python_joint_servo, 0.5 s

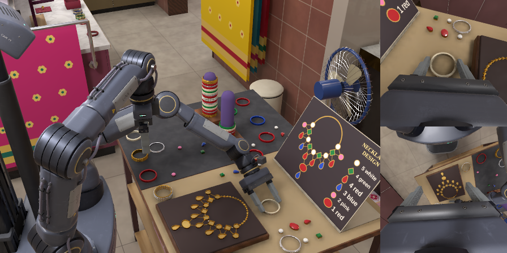R joints -35 18 24 81 -18 99 59, 309 10 402, 0 0 -100, 0 100 0, 110. L joints 12 73 15 55 30 37 81, 716 68 18, 38 -71 -59, -88 -47 0, 68. Torso joints 522. Base. Camera 340 -945 1093, 8 82 -57, 99 -12 -2
right.servo_j([-0.608, 0.320, 0.424, 1.417, -0.310, 1.734, 1.029])
right.gripper.move(0.110)
left.servo_j([0.217, 1.281, 0.261, 0.954, 0.525, 0.646, 1.419])
left.gripper.move(0.068)
torso.move(0.522)
base.move(0.000, 0.000, 0.000)

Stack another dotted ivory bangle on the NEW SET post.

left.servo_j([0.196, 1.128, 0.235, 1.043, 0.533, 0.664, 1.500])
left.gripper.move(0.066)
